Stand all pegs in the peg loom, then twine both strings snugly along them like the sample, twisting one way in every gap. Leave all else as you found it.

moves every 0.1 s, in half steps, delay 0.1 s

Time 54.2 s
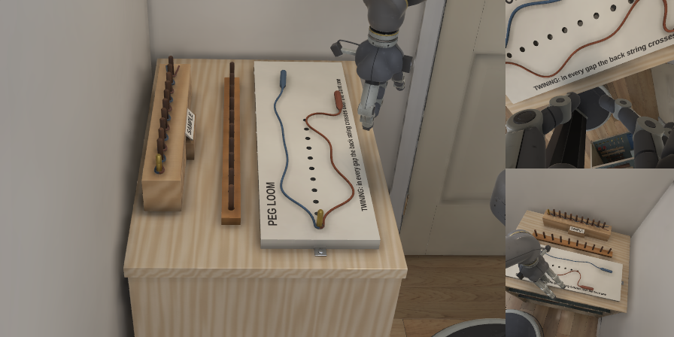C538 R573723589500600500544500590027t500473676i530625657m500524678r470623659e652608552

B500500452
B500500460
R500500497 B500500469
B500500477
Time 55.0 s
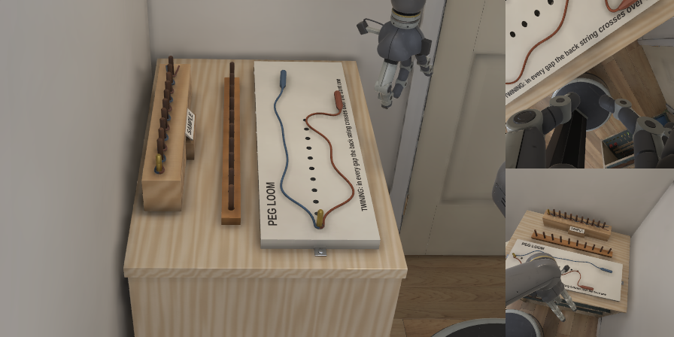C538 R584723605500600500557500582027t500474676i530625657m500524678r470623659e657608556

B536500490
B547499486
B555499484
B560499484
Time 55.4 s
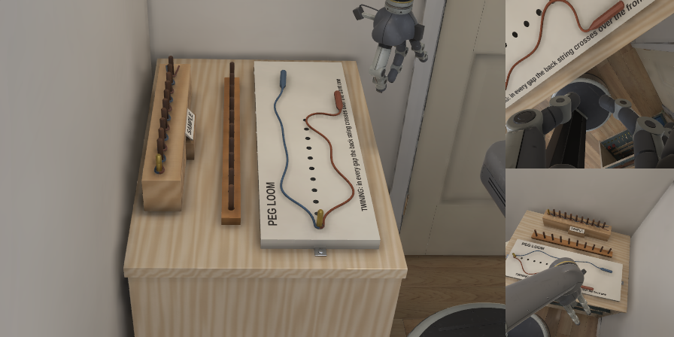C538 R583723628500600500561500580027t500474676i530625657m500524678r470623659e654608577

B560499484
B556499485
B550499487
B540500489
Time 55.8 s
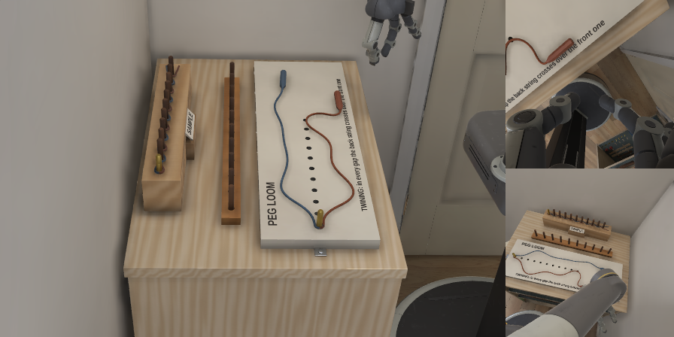C538 R584723657500600500564500577027t500474676i530625657m500524678r470623659e652608603

B527500493
B513500496
B503500502
B500500513
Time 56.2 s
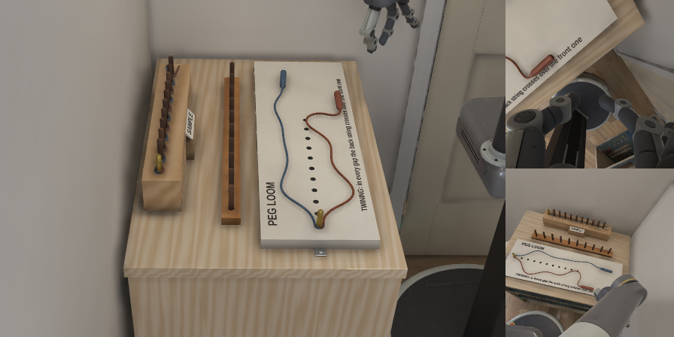C538 R584723666500600499565500576027t500474676i530625657m500524678r470623659e652608610

B500500525
R498500499 B500500537
B500500547
B500500557
